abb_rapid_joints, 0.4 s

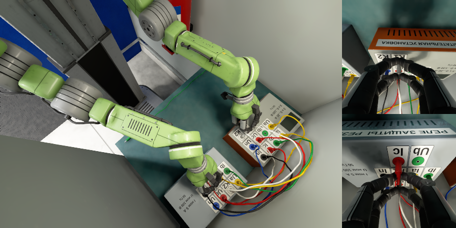R joints -18 -1 55 41 7 -77 -41, 654 -77 133, 53 -8 -84, 12 99 -1, 0, tips 18 -5 144, 18 4 143, -18 8 146, -18 -8 146. L joints -1 -9 56 51 26 -79 -73, 639 175 133, 52 -6 -85, 11 99 0, 0, tips 18 4 145, 18 -4 146, -18 -8 144, -18 8 145. Torso joints 828. Base. Camera 542 -99 746, -24 19 -95, 76 65 -6
T_ROB_R: MoveAbsJ [-17.5,-1.0,54.6,41.1,7.0,-77.4,-41.5], vmax, fine, tool0;
T_ROB_R: g_MoveTo 0.0;
T_ROB_R: Set_thumb [18.2,-4.9,144.1];
T_ROB_R: Set_index [18.4,3.7,143.3];
T_ROB_R: Set_middle [-18.4,7.8,145.5];
T_ROB_R: Set_ring [-18.4,-7.6,145.7];
T_ROB_L: MoveAbsJ [-1.0,-9.0,55.7,51.5,25.8,-79.2,-73.3], vmax, fine, tool0;
T_ROB_L: g_MoveTo 0.0;
T_ROB_L: Set_thumb [18.0,4.0,144.9];
T_ROB_L: Set_index [18.4,-4.4,146.1];
T_ROB_L: Set_middle [-18.4,-7.8,144.5];
T_ROB_L: Set_ring [-18.4,8.4,144.6];
Set_torso [828.3];
Set_base [0.0,0.0,0.0];

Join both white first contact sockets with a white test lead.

T_ROB_R: MoveAbsJ [-17.4,1.3,50.5,38.8,5.3,-73.3,-42.0], vmax, fine, tool0;
T_ROB_R: Set_thumb [18.4,28.9,117.3];
T_ROB_R: Set_index [18.4,-40.4,102.3];
T_ROB_R: Set_middle [-18.4,-41.2,99.6];
T_ROB_R: Set_ring [-18.4,41.4,98.8];
T_ROB_L: MoveAbsJ [-1.0,-6.9,51.9,49.1,24.4,-75.1,-75.0], vmax, fine, tool0;
T_ROB_L: Set_thumb [18.2,-32.4,115.0];
T_ROB_L: Set_index [18.4,45.4,96.4];
T_ROB_L: Set_middle [-18.4,39.3,101.5];
T_ROB_L: Set_ring [-18.4,-39.1,101.8];
Set_torso [827.2];
